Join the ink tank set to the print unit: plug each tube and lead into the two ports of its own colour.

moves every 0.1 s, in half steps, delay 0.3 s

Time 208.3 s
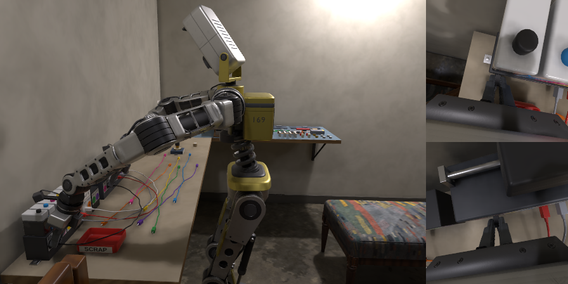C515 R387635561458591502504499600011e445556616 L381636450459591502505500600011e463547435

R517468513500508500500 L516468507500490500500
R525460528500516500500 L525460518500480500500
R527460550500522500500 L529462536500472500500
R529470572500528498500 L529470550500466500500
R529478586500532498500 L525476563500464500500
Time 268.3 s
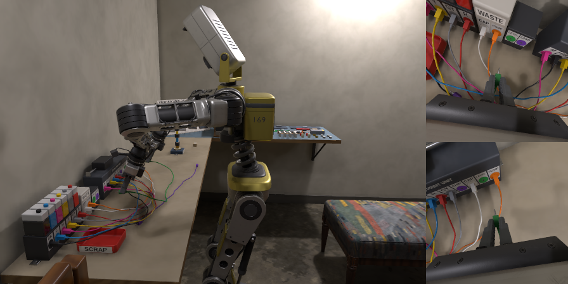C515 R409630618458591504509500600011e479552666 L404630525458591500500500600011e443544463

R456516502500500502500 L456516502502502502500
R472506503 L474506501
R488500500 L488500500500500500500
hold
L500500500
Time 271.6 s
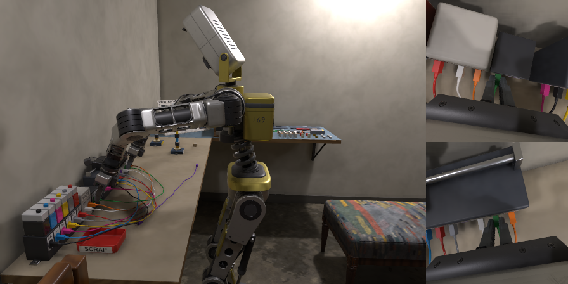C515 R390636619459591502504500600011e467556656 L385635526458591501504501600011e440548472

R510482500502502500500 L508482499498498500500
R523468502500512500500 L518468501500490500500
R538458506500522500500e518476521 L531460503500482500500
R551460513500530502500e525474526 L538462506500476500500
R560470518501536504500e531486527 L540468509500472500500
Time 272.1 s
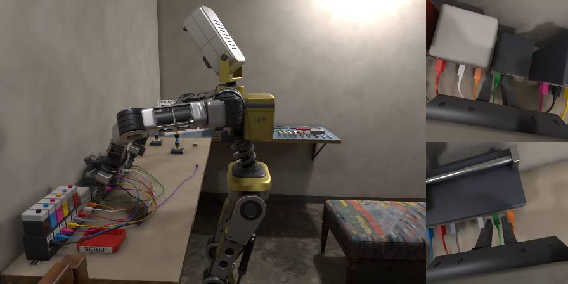C515 R392633619459591503506499600021e469555658 L387633525458591500503501600021e440546471

R567480521500538502500 L543474513500470500500
R569484522500538502500 L547480514500472500500
R571490524502536502500 L547486514500472500500
R573496524502536502500 L545490514500472500500
R574500526500538502500 L548492516500472500500
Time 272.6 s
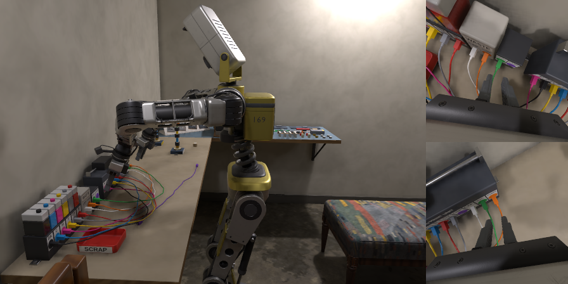C515 R408623624460590517537500593021e477551665 L398623528459591490478501597021e439541472

R572502528500538502500 L550496518500472498500
R574504528502536502500 L550498518500474498500
R574506528502536502500 L548500518500474500500
R574506528502538502500 L548502518500472500500
R574508530504538501500 L550502520500472500500
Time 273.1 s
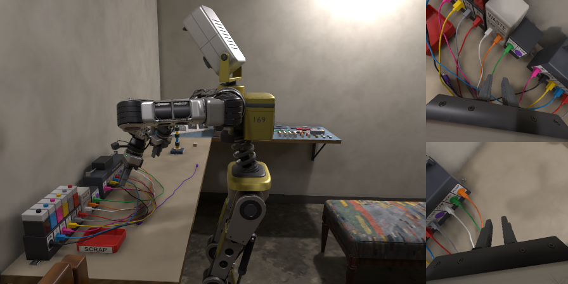C515 R428623631466589531567500574021e487551670 L411621532463591479453501588021e438542478

R574510530504538501500 L550504520500472500500
R574512530502536500500 L550508520500470500500
R572514530502536502500 L552510519500470500500
R573514532502538502500 L552512521500470500500
R573516532504538499500 L553514523500468500500
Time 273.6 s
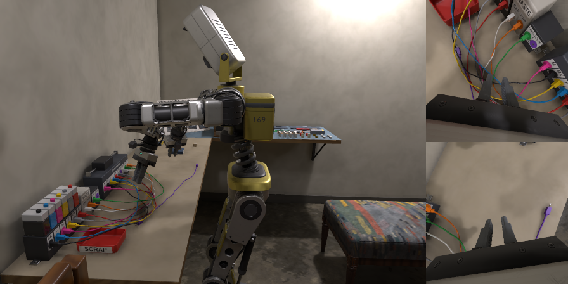C515 R451625640479587545590500543021e496552674 L426622538471591470429501570021e437546487

R571520532504536499500 L555518523500468500500
R565522535504536499500 L554524521500468500500
R557522537502534500500 L552530521500466500500
R541526537502524500500 L544538519500468500500
R527528536502512500500 L533544514500472500500
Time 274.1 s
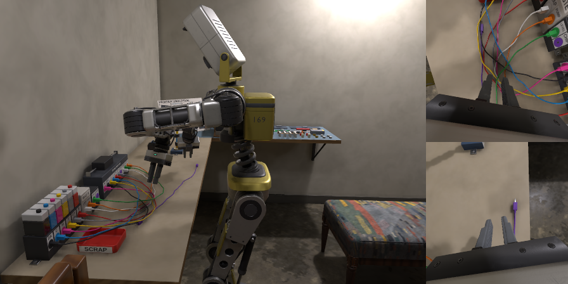C515 R469629648494586551599500512021e505551676 L440626543480591463413500548021e438554498

R515522528500504500500 L519538507500484500500
R505514519 L507526503
R502508510500500500500 L502514502
L500504500500500500500
hold
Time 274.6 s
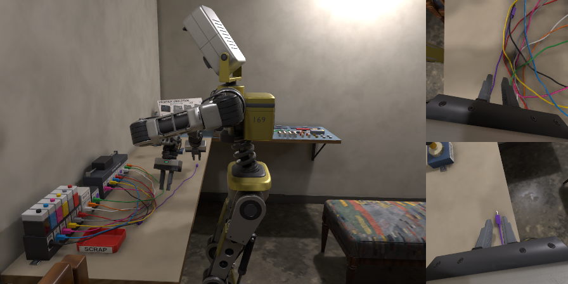C515 R477636657502585553600500497021e511549677 L449636547489590459404500527021e441563503

hold
hold
R498508498500502500500
R498518498500504500500
R500528500500504500500
R500530500
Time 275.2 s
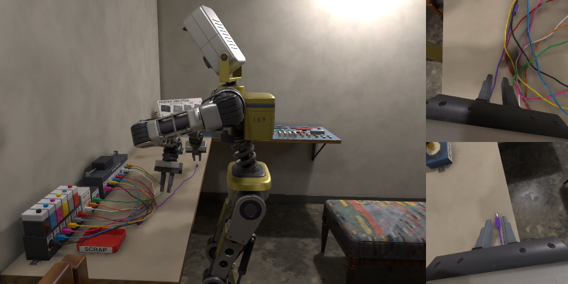C515 R477637658502585553600500496021e510549677 L449637547489590459404500527021e441563503

R500526500500502500500
R500520498e483506497
R500512500
R498504500
hold
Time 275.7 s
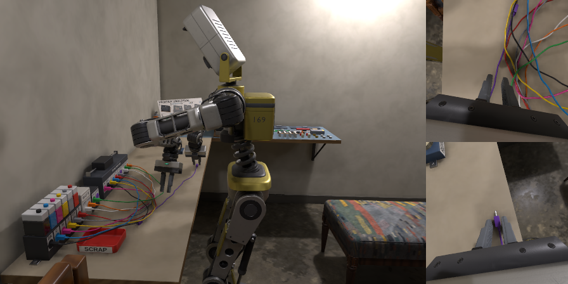C515 R477644658504585553600500493021e506553676 L449637547489590459404500527021e441563503

hold
R500500500500500500479
hold
hold
hold
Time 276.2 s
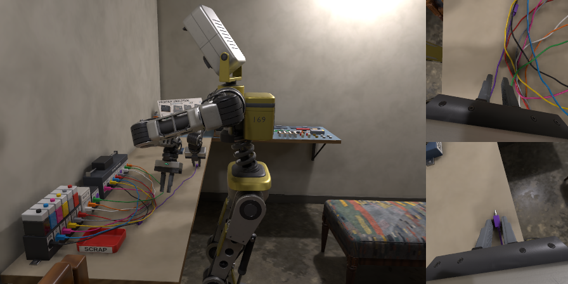C515 R477645658504585553600500493011e505553676 L449637547489590459404500527021e441563503

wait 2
R494492503
R487482506
R478466516
R474448527
R483432544
R496422558
